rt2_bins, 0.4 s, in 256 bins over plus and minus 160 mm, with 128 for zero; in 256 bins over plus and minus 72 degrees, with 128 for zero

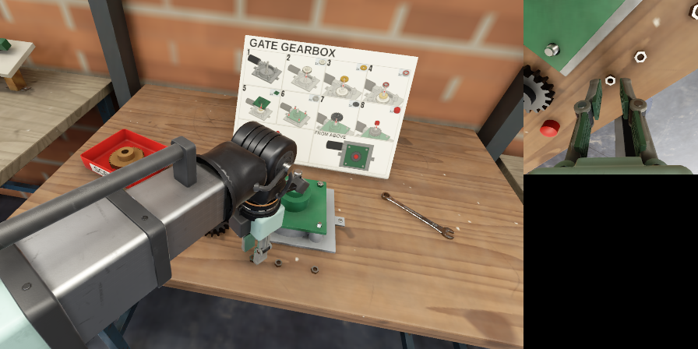R 632 15 36, 0 0 -100, -16 -99 0, 23. Base. Camera 384 -172 512, 59 44 -68, 64 -76 6

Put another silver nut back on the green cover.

0 128 128 118 128 128 128 195 128 128 128
